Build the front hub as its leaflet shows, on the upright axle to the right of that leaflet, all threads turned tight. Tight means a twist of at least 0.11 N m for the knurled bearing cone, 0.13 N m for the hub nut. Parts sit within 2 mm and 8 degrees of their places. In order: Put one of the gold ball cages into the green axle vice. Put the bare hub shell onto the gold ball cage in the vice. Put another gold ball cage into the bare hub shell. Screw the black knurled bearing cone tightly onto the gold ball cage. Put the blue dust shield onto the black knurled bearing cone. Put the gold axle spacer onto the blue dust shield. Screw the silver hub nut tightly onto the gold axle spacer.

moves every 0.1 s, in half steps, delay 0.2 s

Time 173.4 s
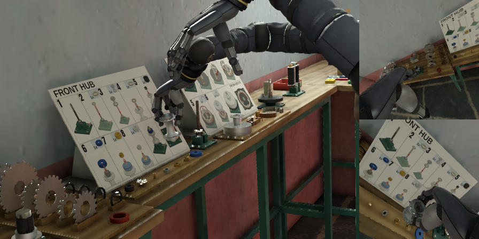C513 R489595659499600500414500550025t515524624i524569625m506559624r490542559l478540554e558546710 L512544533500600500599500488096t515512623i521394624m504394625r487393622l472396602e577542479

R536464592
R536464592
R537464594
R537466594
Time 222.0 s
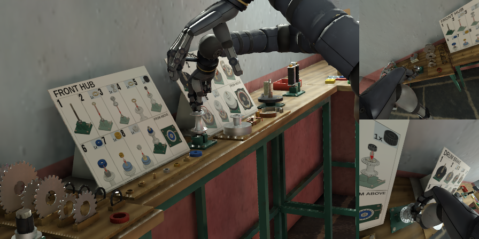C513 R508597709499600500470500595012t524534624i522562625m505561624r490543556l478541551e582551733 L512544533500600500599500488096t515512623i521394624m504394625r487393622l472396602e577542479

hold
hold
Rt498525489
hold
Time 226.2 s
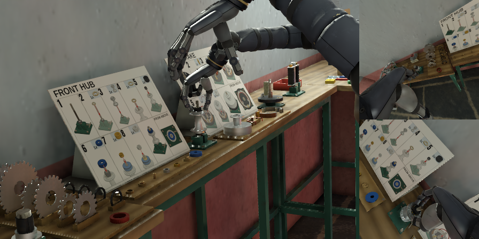C513 R509597710500600500400500502030t515524624i524570625m507569625r490541566l478539560e606551744 L512544533500600500599500488096t515512623i521394624m504394625r487393622l472396602e577542479

hold
R501498498t500504500i500497500m500496500
Rt500505500i500496500
Ri500496500m500496500
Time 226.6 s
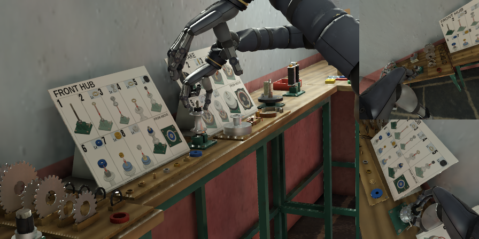C513 R509597710499600500400499498030t515524624i524570625m507569625r490541566l478539560e607551744 L512544533500600500599500488096t515512623i521394624m504394625r487393622l472396602e577542479

Rt500504500i500496500m500501500
Rt499504500i500496500
Ri500496500
Rt500504500i500501500
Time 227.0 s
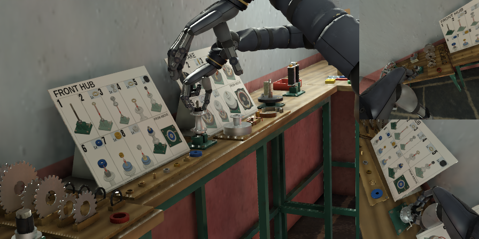C513 R509597709499600500400499498021t516530624i524565625m507567625r490541566l478539560e607551744 L512544533500600500599500488096t515512623i521394624m504394625r487393622l472396602e577542479

Rt500503499i499498499m500498499
Rt501510497i499495498m500494498r500500497l501501498
Rt501512496i499493498
Rm499495499r500500497l501500497
Rt501513495i499492498m499495498r500500497l501500497
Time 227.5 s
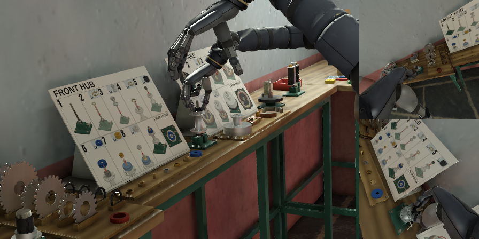C513 R509597709499600500400499498017t515533624i524564625m507566624r490541565l479539559e607551744 L512544533500600500599500488096t515512623i521394624m504394625r487393622l472396602e577542479

R500500500500506500500t502517494i498490498m499493498r500500497
R500500500500538498500i498490497r500500497l500500498
R500500500501572498500t502517494r500500497l500500498
R498500500502564500500t503517494m500493497l500500498
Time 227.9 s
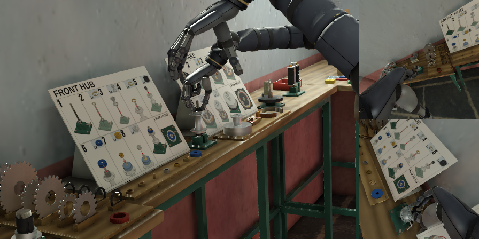C513 R509597709499600500400499500015t515533624i524563625m506565624r490541562l479539556e607551744 L512544533500600500599500488096t515512623i521394624m504394625r487393622l472396602e577542479

R499500502500532502500t506519493i498490497m500492497r500501497l500501498
Rt509522492i498489497m500490496l500501498
Rt511525490i498489496m500489495r500501498
Rt510523491m500490496
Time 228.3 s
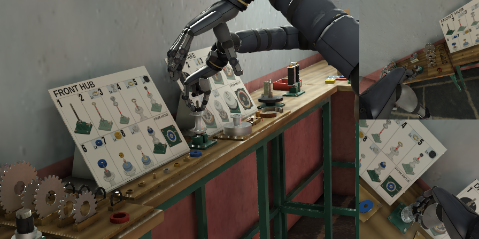C513 R509597709499600500407499537014t510534623i524561625m506564624r490541558l479540553e602551743 L512544533500600500599500488096t515512623i521394624m504394625r487393622l472396602e577542479

R499498504t504511497i499496498m500495498
Rt500499500i500501500m500501500r500500501l500500501
R501496504t500498500i500502500m500502500
Rt500497500i499503500m500503500
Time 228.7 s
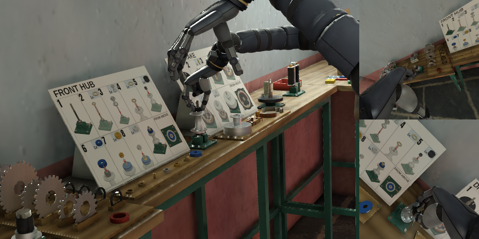C513 R509597709499600500407499537015t509533623i525561625m506565624r490541557l479540552e601551743 L512544533500600500599500488096t515512623i521394624m504394625r487393622l472396602e577542479

R501490504500504500500t500497500i499504500m500504500
R500482500500508498500t502493500i500507500m500505500r500500502l500500502
R500474498500512500500t504493501i499507501m500503501l500500503
R500470498500516500500i500505501r500498504
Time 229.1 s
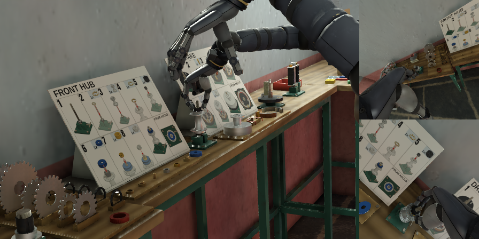C513 R509595710500600500408500540024t510529623i524566625m506569624r490541559l478540553e601551743 L512544533500600500599500488096t515512623i521394624m504394625r487393622l472396602e577542479

R500474500500516500500t503497501i499501500r500498504l500500503
R500480500500512500500
R502490500t502499500r500500502
Rt501500500r500501503l501499503
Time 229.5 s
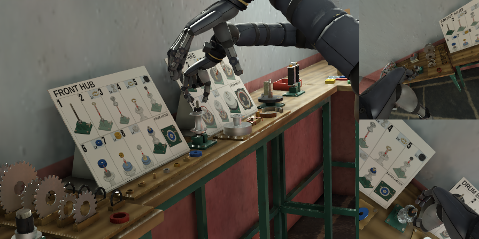C513 R509590709500600500413500549032t514523624i524571625m506571625r491539563l478540556e599550742 L512544533500600500599500488096t515512623i521394624m504394625r487393622l472396602e577542479

hold
hold
Ri500501500
Rt500495501i499508502m500494497
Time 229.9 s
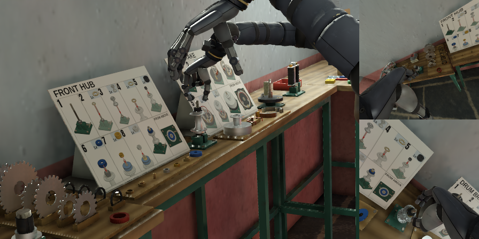C513 R509589709500600500413500550033t515523624i523570625m506571625r491540566l479539560e598549742 L512544533500600500599500488096t515512623i521394624m504394625r487393622l472396602e577542479

Rt500483502i497518503m499480483
Rt500475501i494528500m499474465
R500500500500502500500t501473498i495524497m500480456
Rt501479497i495518496m501492470
Ri497509497m501500484
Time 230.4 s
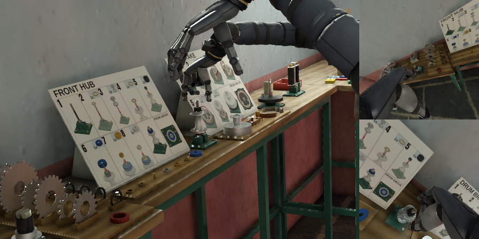C513 R509589709500600500414500550056t515500626i518597626m505544592r491540566l479539560e598549742 L512544533500600500599500488096t515512623i521394624m504394625r487393622l472396602e577542479

Rm500500494
Rm500500496
hold
hold
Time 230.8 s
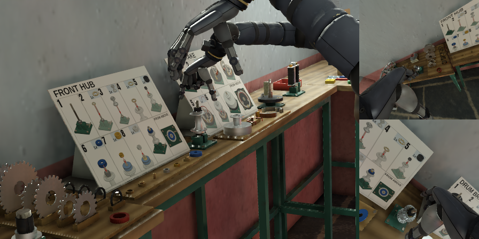C513 R509589709500600500414500551072t516488623i516606623m506543575r491540566l479539560e598549742 L512544533500600500599500488096t515512623i521394624m504394625r487393622l472396602e577542479

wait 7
R497516480498500500500t499513502i499487502
R494534458495500503500t499517500i499482498
R493552436491498504500t500517496i500483496
R492564424489500507500t500513490i500487487
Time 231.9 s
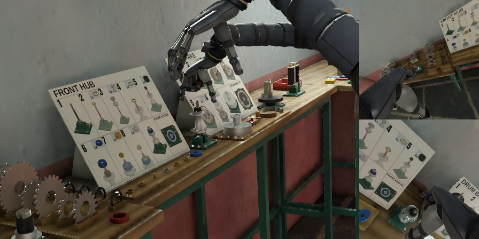C513 R508593705499600498414500551056t515497624i515594625m506543574r491540566l479539560e596550741 L512544533500600500599500488096t515512623i521394624m504394625r487393622l472396602e577542479

R491572420489500507500t501512484i501490485
R491576420489500507500t501510493i500497498
R491578426t500509498i501492496m500500498r499500498l500500498
R492578432t499501498i500499498m501500500r499500500l500499500
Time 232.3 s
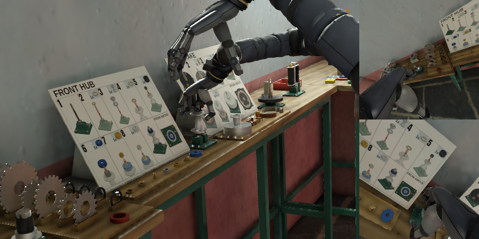C513 R506607688494599491414500550032t516514611i515579611m506543574r491540566l479539560e589557737 L512544533500600500599500488096t515512623i521394624m504394625r487393622l472396602e577542479

R494562448t500504497i501493495m500500499r500500499l500500499
R498544466t500510496i501491497m500500497r500500497l500500498
R498522484t500498497i500502498m500500501r500500501l500500501
Rt500496498l500500501
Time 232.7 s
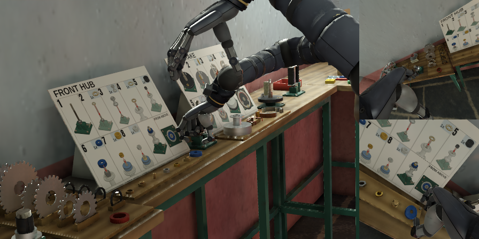C513 R505620677494599490414500550026t516518609i516575609m506543573r490540565l479539559e583563732 L512544533500600500599500488096t515512623i521394624m504394625r487393622l472396602e577542479

Rr500500502
hold
R502502500
R502518500
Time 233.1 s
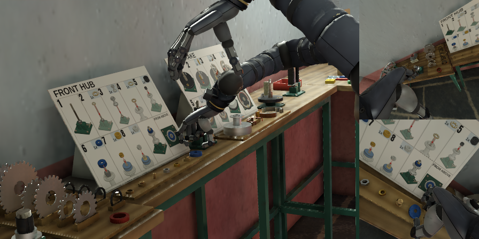C513 R505622676494599490414500551029t516517607i516578608m507543574r490540566l478539560e581564731 L512544533500600500599500488096t515512623i521394624m504394625r487393622l472396602e577542479

R500534500
R500534500
R500522502
hold
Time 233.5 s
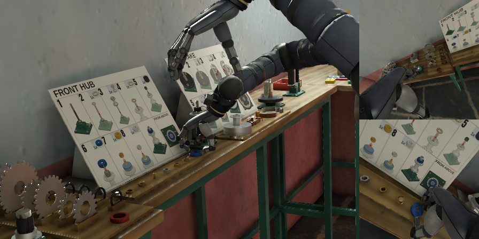C513 R505627676494599490414500550029t516516607i516578608m507543574r490540566l478539560e581567731 L512544533500600500599500488096t515512623i521394624m504394625r487393622l472396602e577542479

R500502500
hold
Rt500499500
Rt501505499i501496500
Rt501506499i501495500
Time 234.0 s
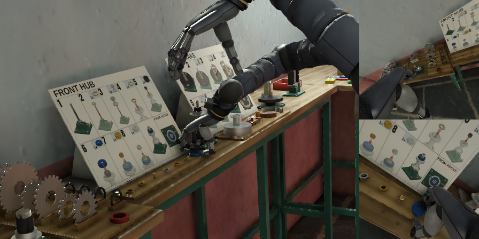C513 R505628676494599490414500550029t516516607i516578608m507543574r490540566l478539560e581567730 L512544533500600500599500488096t515512623i521394624m504394625r487393622l472396602e577542479

Rt501505500
R498500500t500503500i500495500
Ri500495500
Ri500495500
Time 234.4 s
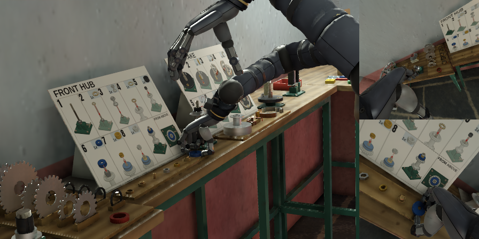C513 R505628676494599490414500550022t516521606i517573608m507543574r490540566l478539560e581567730 L512544533500600500599500488096t515512623i521394624m504394625r487393622l472396602e577542479

Rt500499500i500499500
Rt500502499i500498498m500500497r500501498l501500498
Rr500500497
Rt501505499i501496499m500500497l501500497
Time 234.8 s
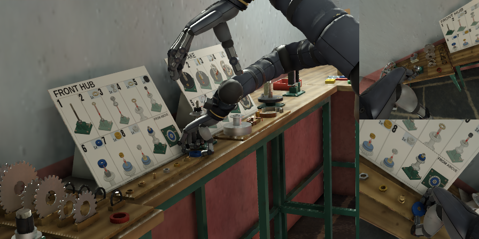C513 R505628676494599490414500550021t516521606i517570608m507543574r490540565l479539559e581567730 L512544533500600500599500488096t515512623i521394624m504394625r487393622l472396602e577542479

Rm500500497r500500497
Rt500503500m500500497r500500497l500500498
Ri500495499m500500497r500500497l500500498
Rt500503499m500500497r500500497l500500498
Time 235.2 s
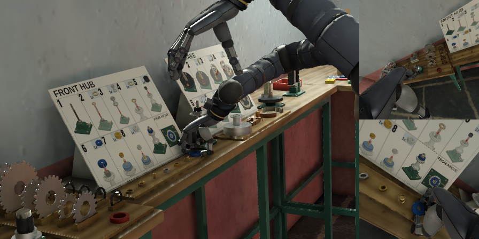C513 R505628676494599490414500550020t517522606i517570608m507544570r490540562l479539556e581567730 L512544533500600500599500488096t515512623i521394624m504394625r487393622l472396602e577542479

R500492502
R500482502m500500497r500501498l500501498
R501470504
R502458510
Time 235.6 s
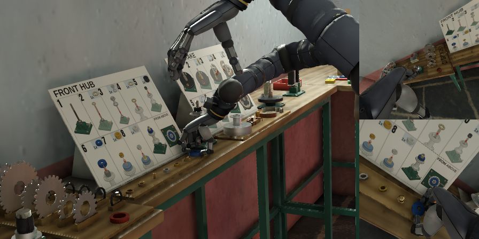C513 R505626677494599490414500551019t517522606i517570608m507544566r490540559l479540554e581566731 L512544533500600500599500488096t515512623i521394624m504394625r487393622l472396602e577542479

R505442530m500501499r499501499l500501499
R506426550
R507418562
R509416564
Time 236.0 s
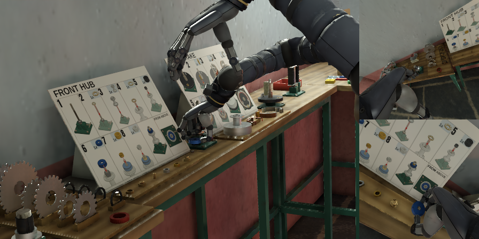C513 R505615682493599490414499551020t517523606i517570608m507544565r490541558l478541552e585561735 L512544533500600500599500488096t515512623i521394624m504394625r487393622l472396602e577542479

R509414564
R507416564
R508432568
R509452570
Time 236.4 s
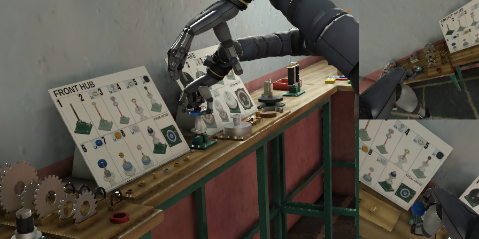C513 R507596696493599490414500550020t517523606i517570608m507545564r490541558l478541552e595553740 L512544533500600500599500488096t515512623i521394624m504394625r487393622l472396602e577542479

R509480564
R508504550
R503510528
hold
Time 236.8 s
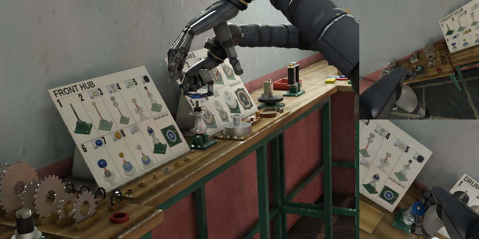C513 R509591709494599490414500550020t517523606i517570608m507545564r490541558l478541552e603552743 L512544533500600500599500488096t515512623i521394624m504394625r487393622l472396602e577542479

hold
hold
R500504500
R500510502
